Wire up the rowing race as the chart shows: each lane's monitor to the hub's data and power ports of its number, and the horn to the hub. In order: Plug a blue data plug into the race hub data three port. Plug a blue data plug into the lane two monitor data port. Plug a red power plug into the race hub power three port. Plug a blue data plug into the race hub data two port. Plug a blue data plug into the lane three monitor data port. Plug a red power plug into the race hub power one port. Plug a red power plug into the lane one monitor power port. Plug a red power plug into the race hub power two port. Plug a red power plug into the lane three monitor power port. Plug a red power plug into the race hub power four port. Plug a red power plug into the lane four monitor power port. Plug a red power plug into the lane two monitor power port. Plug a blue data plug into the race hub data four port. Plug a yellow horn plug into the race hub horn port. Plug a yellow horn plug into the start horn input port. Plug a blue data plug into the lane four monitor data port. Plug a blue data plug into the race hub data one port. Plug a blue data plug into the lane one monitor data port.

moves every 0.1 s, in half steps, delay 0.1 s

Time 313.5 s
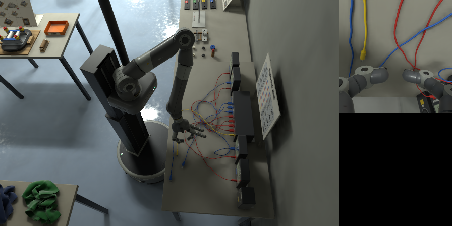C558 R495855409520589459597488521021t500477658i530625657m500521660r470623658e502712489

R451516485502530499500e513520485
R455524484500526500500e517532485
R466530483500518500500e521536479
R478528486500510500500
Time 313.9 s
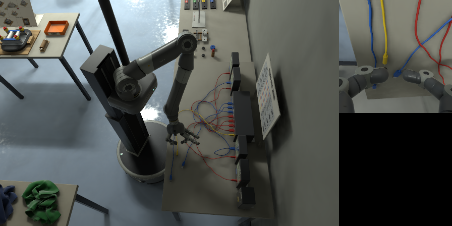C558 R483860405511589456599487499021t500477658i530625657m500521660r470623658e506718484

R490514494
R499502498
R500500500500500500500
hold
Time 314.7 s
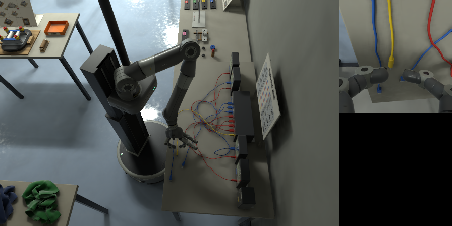C558 R482867399509589456599488496021t500477658i530625657m500521660r470623658e510726478

R498534481
R499524494
R504516498
R517508499
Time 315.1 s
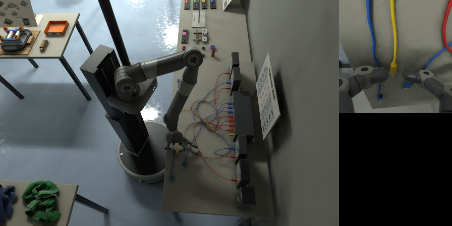C558 R482872396509589456599488496021t500477658i530625657m500521660r470623658e512732475

R519502498
R506498499
R496498500
R494500501
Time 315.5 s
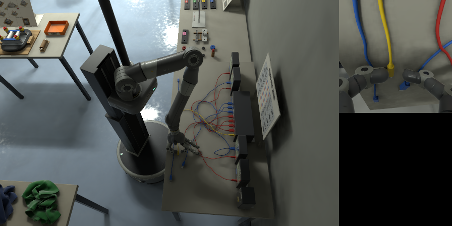C558 R484873396509589456599488496021t500477658i530625657m500521660r470623658e512732475

hold
hold
R499502512500492500500
R496504520500484500500
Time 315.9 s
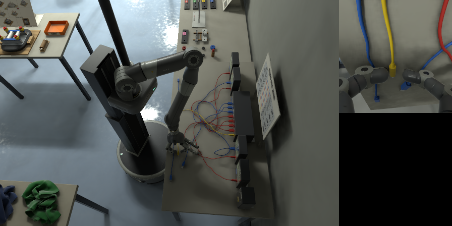C558 R483873397510589456599487497021t500477658i530625657m500521660r470623658e512732475

R496506515500488500500
R498506505
hold
hold
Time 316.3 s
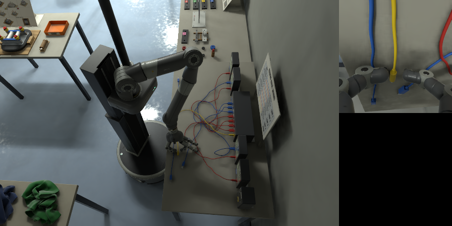C558 R483874399513589457599488504021t500477657i530625657m500521660r470623658e512735478

R499502498
R498502496t500500501
R498502496
hold
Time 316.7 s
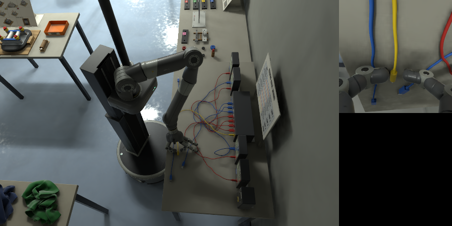C558 R483874399513589457599488504021t500477657i530625657m500521660r470623658e512735478

hold
Rt500503501m500496500
Rt500504501m500495500
Rm500495500
Rt500504500m500495500
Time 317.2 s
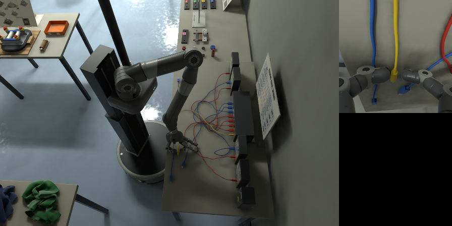C558 R482874399512589457599488504016t500480658i530625657m500519660r470623658e512735478

Rt500503500m500495500
Rt500503500m500495500
Rt500503500m500495500
Rt500504500m500495500
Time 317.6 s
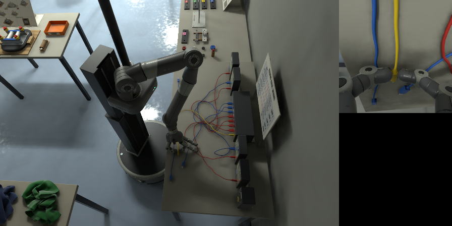C558 R482874399512589457599488504007t500483658i530625657m500513660r470623658e512735477

Rt500501500m500498500
Rt500505497i500497502m500491495r500499500
Rt500510494i500494505m500483489r500496503
Rt500514491i500493506m500477484r500493506
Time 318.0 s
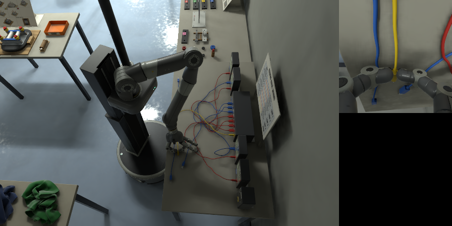C558 R482874399513589457599488504004t500484658i530623658m500512661r470621660e512735478

Ri500492506r500493505
R502494499i500492506r500495504
R502484499t500515491i500492506r500495503
R500472500t500514492i500492505m500479487r500493504
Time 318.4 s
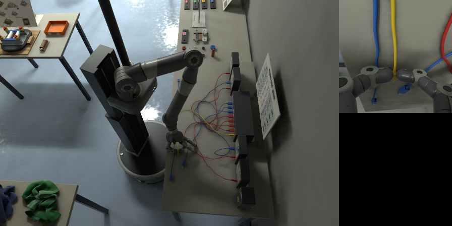C558 R483873399513589457599488504004t500484659i530614665m500511661r470612667e512734477

R500460500t500510494i500492505m500484491r500494504e491458504
R500452500t500507495i500492505m500488493r500492505e487448506
R500452500i500492505r500493504e486446502
R498470501i500492505m500488493r500497502e490464498
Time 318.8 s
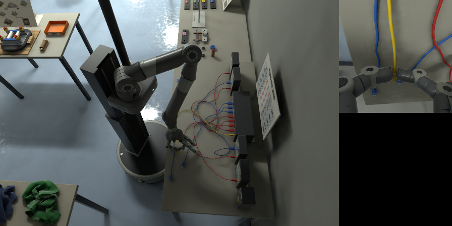C558 R483864399513589457599488504004t500484659i530605671m500511661r470604672e509723478

R499490498i500493503r500498501e497490499
Ri500496502e500500500
Rr500500499
Ri500509495r500507496
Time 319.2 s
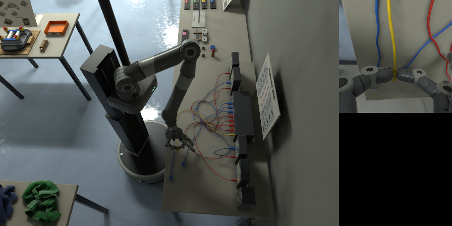C558 R483861399513589457599488504004t500484659i530597675m500511661r470601674e509721478

Ri500513492r500513492
Ri500513492r500513492
Ri500513492r500511492
Ri500512491r500509493
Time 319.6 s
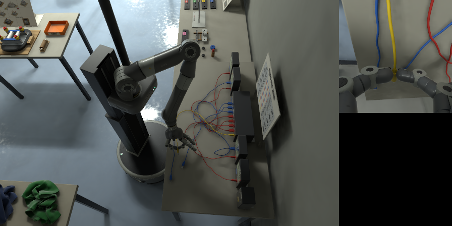C558 R483861399513589457599488504004t500484659i530609668m500511661r470613667e509721478

Ri500512491r500507494
Ri500511491r500508493
Ri500507494r500507494
hold
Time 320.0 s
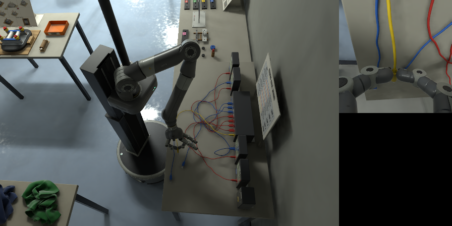C558 R483861399513589457599488504004t500484659i530624657m500511661r470622659e509721478

hold
R524496495500492500500
R550494490501482502500
R570492485501472502500
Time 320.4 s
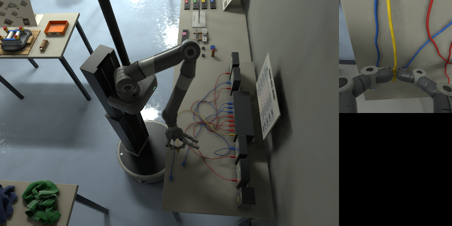C558 R486861398515589457599488508004t500484659i530625656m500511661r470626656e508720477

R583488479500466500500e497488495
R587486474498466501500e498488486
R587488470499466503500e499486470
R583490461501466502500e502492457
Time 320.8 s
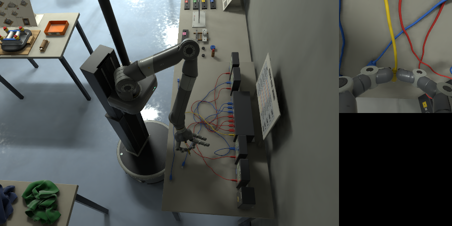C558 R505858393523589462594490533004t500484659i530625656m500511661r470626656e508716473

R579490452500464500500
R574490445500464500500
R569492441500466500500
R561492432500466500500e505512436
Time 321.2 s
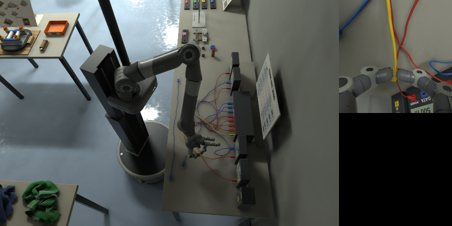C558 R522857382531590469581491557004t500484659i530625656m500511661r470626656e508716460

R555494425500466500500e504518434
R547496421497466499500
R540496415497466499500
R531498410500466500500
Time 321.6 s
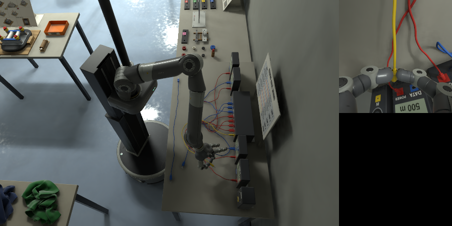C558 R533856368537590477566492575004t500484659i530625656m500511661r470626656e509719449

R525500408500464500500
R518500407499464498500
R513500405499466498500e482546415
R510502405497466499500
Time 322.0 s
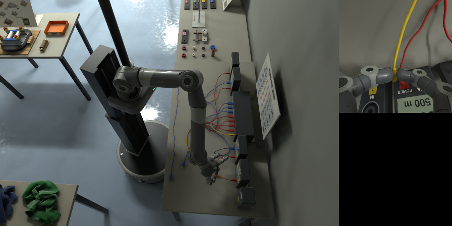C558 R539856345542590489540493592004t500484659i530625656m500511661r470626656e506730424

R508506405497466499500
R510514413499470498500
R514522427499476498500
R521528450497482499500
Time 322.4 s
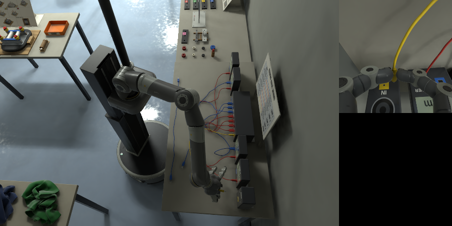C558 R541858325543590499516494599004t500484659i530625656m500511661r470626656e497743405

R524528471497490499500
R518516487
hold
hold
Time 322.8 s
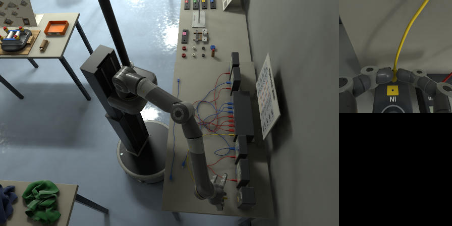C558 R545863319543590501509495599004t500484659i530625656m500511661r470626656e494750401

R501500502
hold
hold
R515500499
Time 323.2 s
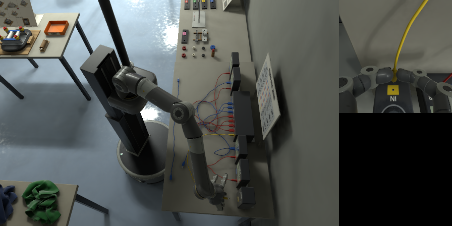C558 R545863319544590501509495599004t500484659i530625656m500511661r470626656e495750401

R532500498
R539500497
R536500496
R528500498
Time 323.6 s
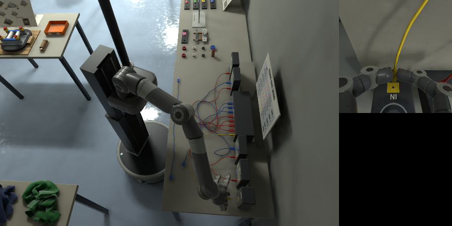C558 R552863319544590501509495599004t500484659i530625656m500511661r470626656e494754400

R522500499
R518498496
R514498498
R511500499
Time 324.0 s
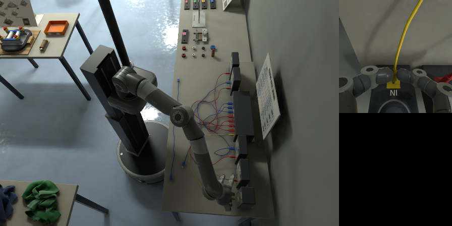C558 R557863318543590501509495599004t500484659i530625656m500511661r470626656e493756399

R511500499
hold
hold
hold
